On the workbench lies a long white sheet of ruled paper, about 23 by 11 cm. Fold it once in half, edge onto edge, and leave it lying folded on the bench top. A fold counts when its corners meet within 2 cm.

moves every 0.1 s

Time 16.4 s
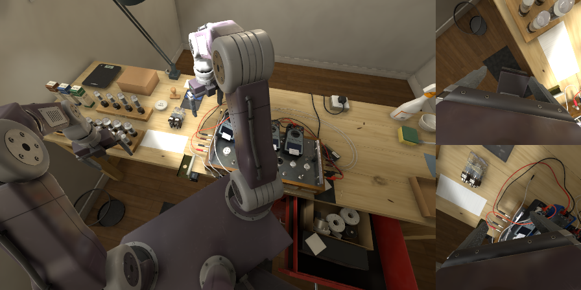C560 R487640373500600500585500553110e508549317 L397656321500600500585500553110e421555273

R501501499 L501501499
R496501498500501500500 L501501499
R489501497500503500500
R477502495499507500500
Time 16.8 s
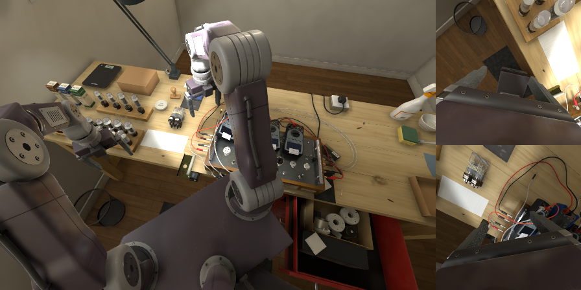C560 R483640372500600500587500550110e507550318 L397656321500600500585500553110e421555273

R463504492499511500500 L500500500
R453506490499514500500
R449509489499516500500 L500501499
R448514489499516501500
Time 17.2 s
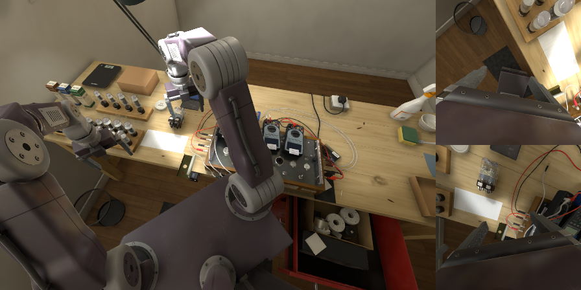C560 R463642368501600498595499531110e498554319 L397656321500600500585500553110e421555273

R449518488498516501500
R451523489498516501500
R454529490499516501500
R458535491499516501500
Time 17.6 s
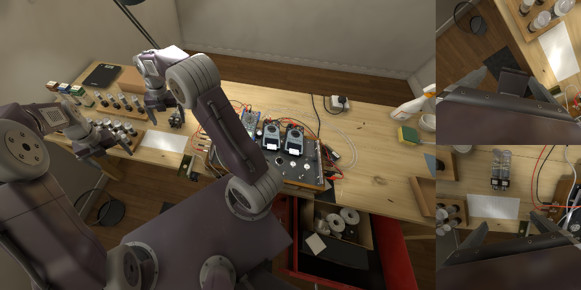C560 R443653364501600495600500507110e485564322 L397656320500600500585500553110e421555273

R462539491499516501500
R467542493499516501500
R473544495499515501500
R482538496499512501500
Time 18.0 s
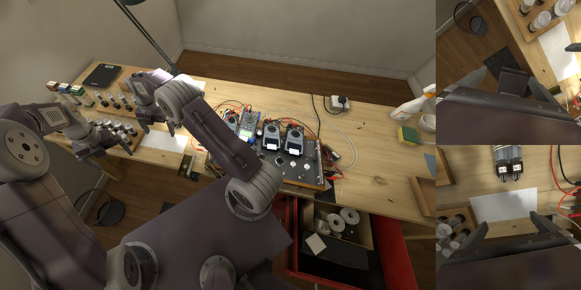C560 R430670361500600493599499485110e475578325 L397656320500600500585500553110e422555273

R490527498500508501500
R495514499500505501500 L502500500
hold
R501502500
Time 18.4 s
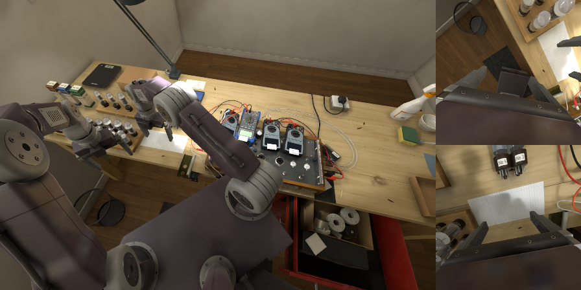C560 R427675360499600493598499479110e472584326 L397656321500600500585500553110e422555273

hold
hold
hold
hold
R503500499
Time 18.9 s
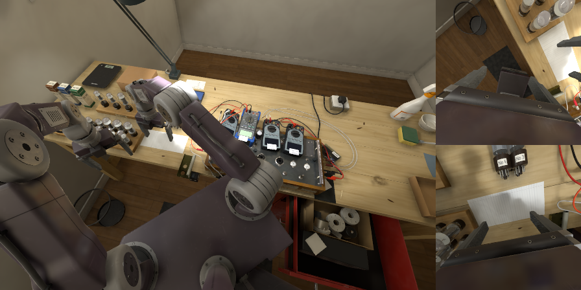C560 R427676360499600493598499479110e472584326 L397656321500600500585500553110e422555273

hold
hold
R501503500
R503512502
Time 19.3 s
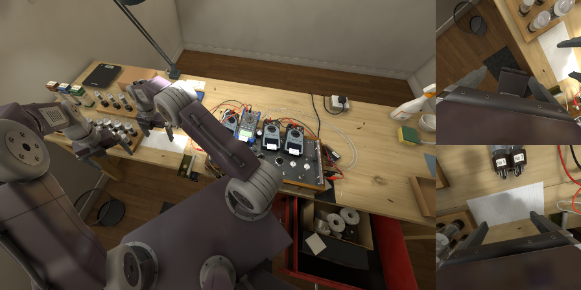C560 R428677361499600493598500479110e472584326 L397656321500600500585500553110e421555273

R504521504
R504526504501500501500
R503526503
R502519501
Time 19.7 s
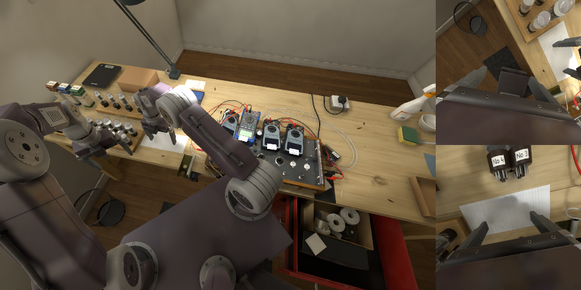C560 R429687362498600494598500479110e472589328 L397656321500600500585500553110e421555273

R502512500
R501507500
R501506500
hold
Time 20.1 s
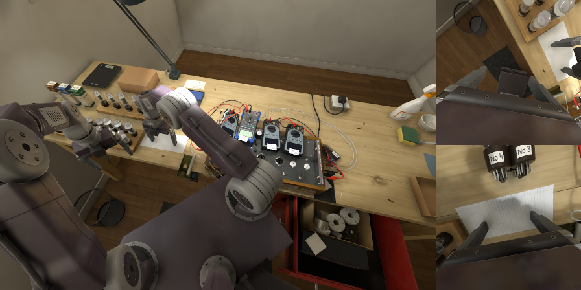C560 R429689362499600494598500479110e471591329 L397656321500600500585500553110e421555273

hold
R501504500
R501505500
hold
hold
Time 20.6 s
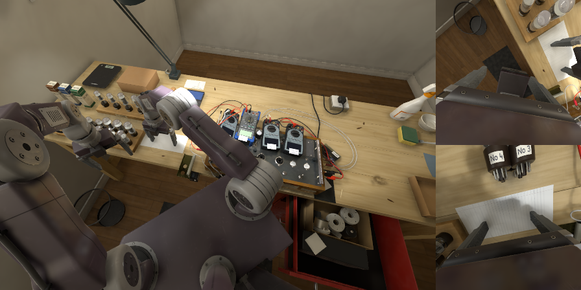C560 R429689363499600494598500479110e471592329 L397656321500600500585500553110e421555273

R501505500499500501490
R501504499499500501490
R501504499499500501490
R501504499499499501490
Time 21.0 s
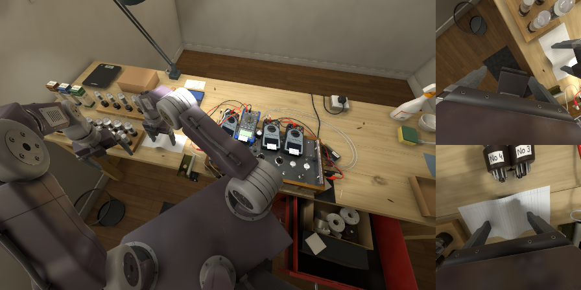C560 R429689362499600494598500479096e471592329 L397656321500600500585500553110e421555273

R500503499499500501490
R500503500500500501490
hold
hold
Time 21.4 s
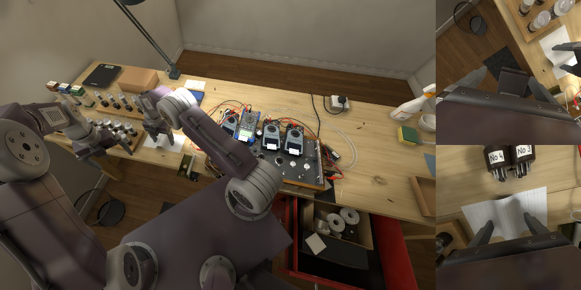C560 R429689362499600493598500479081e471592329 L397656321500600500585500553110e421555273

R501502500500500501490
R501500500500500501490
R501498500500500500490
R501496500500500500490
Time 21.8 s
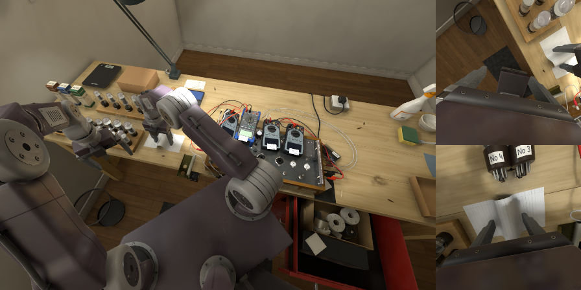C560 R429689362499600493598500479071e471591329 L397656321500600500585500553110e421555273

R501495500500500501490
R501495500500500501490
R501495500500500500490
R501495499500500500490
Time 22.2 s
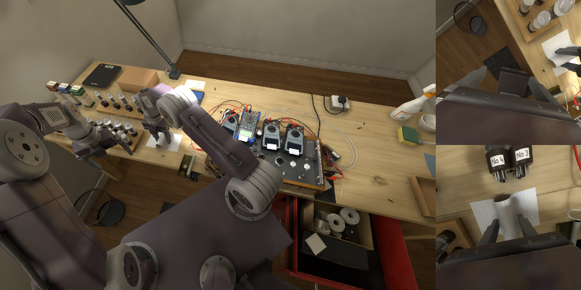C560 R429687362498600493598500479051e471589328 L397656321500600500585500553110e421555273

R501494499500500500490
R501494500500500500490
R501494500500500500490
R501494500500500500490
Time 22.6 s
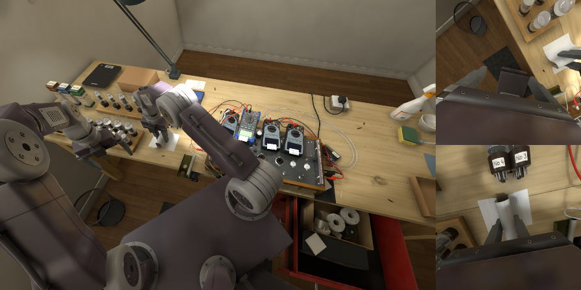C560 R429684362498600493598500479031e472588328 L397656321500600500585500553110e421555273

R501494499500500500490
R501494499500500500490
R501496500500500500490
R501497500500500500491
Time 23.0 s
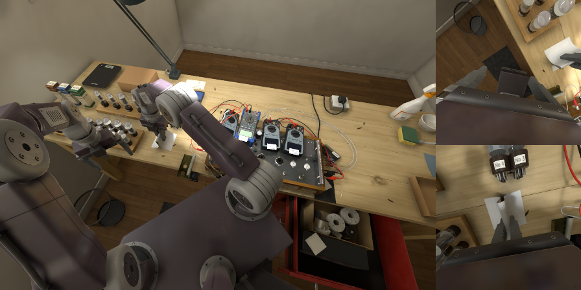C560 R429681362498600493598500479011e472586328 L397656321500600500585500553110e421555273

R501497500500500500495
R501496499500500500495
R501493499
R502490500500500501500
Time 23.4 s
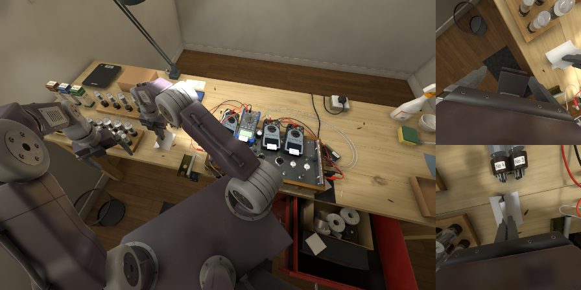C560 R429679362498600493598500479002e473585327 L397656321500600500585500553110e421555273

R501486500501500503500
R499485500501500506500
R496486500502500511500
R495490501503500513500
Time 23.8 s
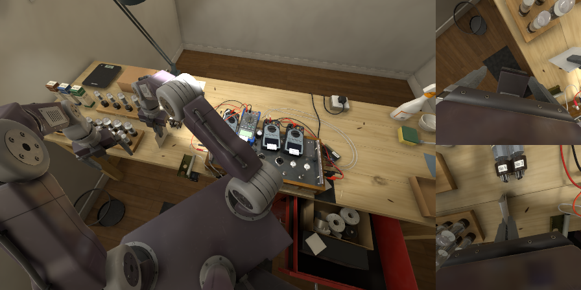C560 R428673362489599495597510479002e476577326 L397656321500600500585500553110e422555273

R498495501502500509500
hold
hold
hold
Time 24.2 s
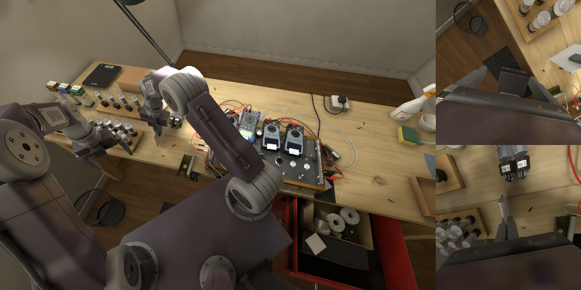C560 R427672363481598497596518480002e478573325 L397656321500600500585500553110e421555273

R497499499501500508500
R493498500503499516500
R492498501504500519500
R491501502504500519500
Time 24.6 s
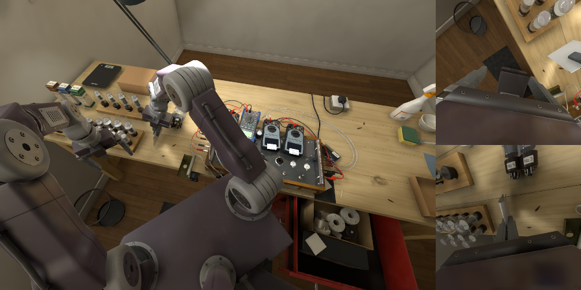C560 R424671363464593500592535481002e482569325 L397656321500600500585500553110e421555273

R492505502504500519500
R493508502504500518500
R496511501504500517500
R497514501504500517500
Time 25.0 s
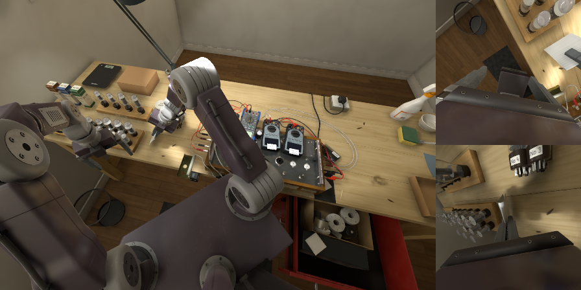C560 R421674363442581505580558483002e485570329 L397656321500600500585500553110e421555273

R500515502504500515500
R503515502503500511500
R506515500502500507500
R508514498501501504500
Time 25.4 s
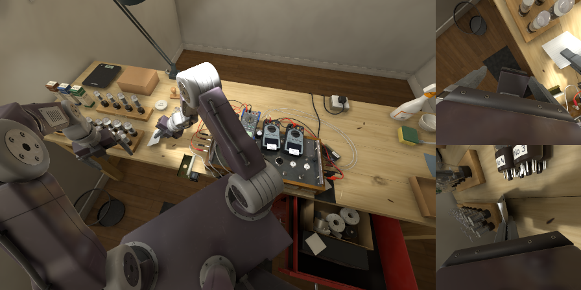C560 R422681364429570508569571486002e486577334 L397656321500600500585500553110e421555273

R510512497
R511510497501500501500
R509508498
R507505499500500500518
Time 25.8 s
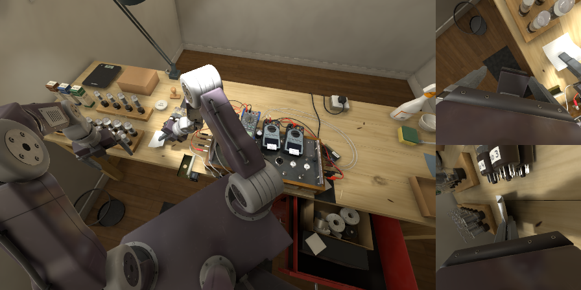C560 R426685363428569509567572486002e487580337 L397656321500600500585500553110e421555273

R506500498499500499500
R507497497499500498538
R509495497499500496500
R512495496499499493510
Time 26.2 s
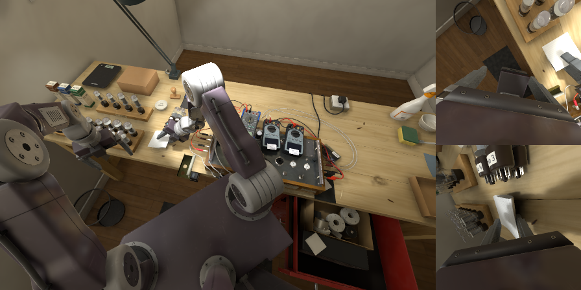C560 R429684362430571508570570485040e489577336 L397656321500600500585500553110e421555273

R515493496498499489500
R518493495496500486500
R519493495496500483500
R518493495496500482490
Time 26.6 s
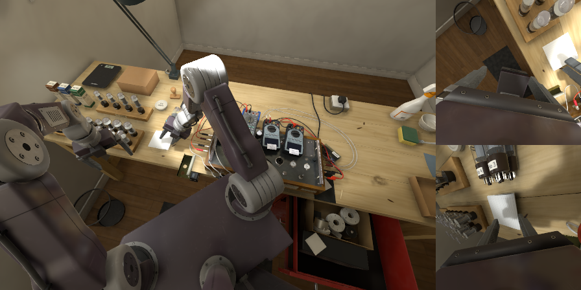C560 R435680360445583504582555483050e490569331 L397656321500600500585500553110e421555273

R514494496496500481500
R509496495496500481470
R503500494497500481500
R500504494497500481480
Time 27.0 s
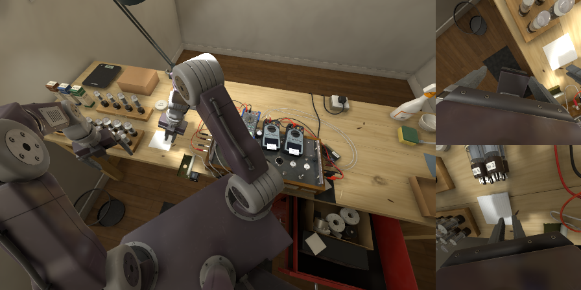C560 R439678358469595499593530481020e486566326 L397656321500600500585500553110e421555273

R499507493497500482500
R498507493497501483500
R497507493497501486500
R498506495498500489500
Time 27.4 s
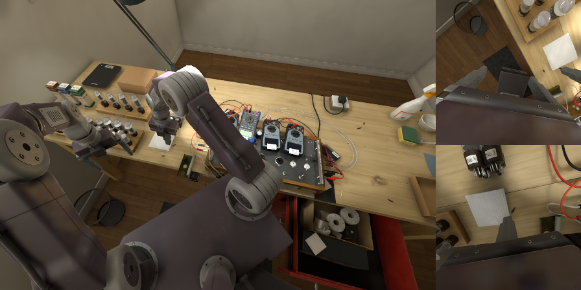C560 R438681355493600494598506479000e478573325 L397656321500600500585500553110e421555273

R500503497
hold
hold
R501501500
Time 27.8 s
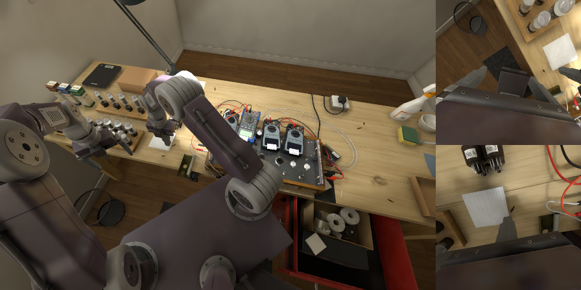C560 R437681355498600494598501480000e476576324 L397656321500600500585500553110e421555273

R500502500500501500500
R500509498503502499500
R499516497506502498500
R499517498505501499500
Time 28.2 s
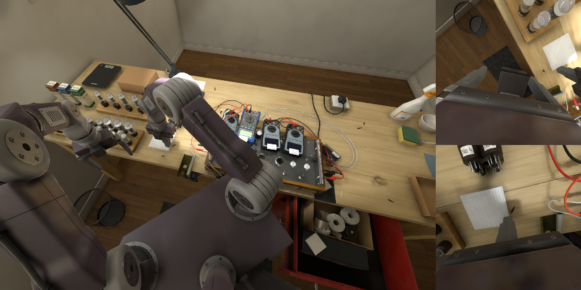C560 R437685354500600498597500478000e474577323 L397656321500600500585500553110e421555273

R500514499503501500500
R501511500
R501509500500500500500
R501506500
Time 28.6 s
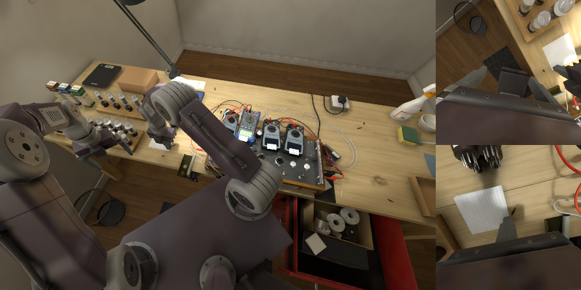C560 R437690354500600500597500477000e472579324 L397656321500600500585500553110e421555273

R501502500
R501497500
R502491501
R503487508
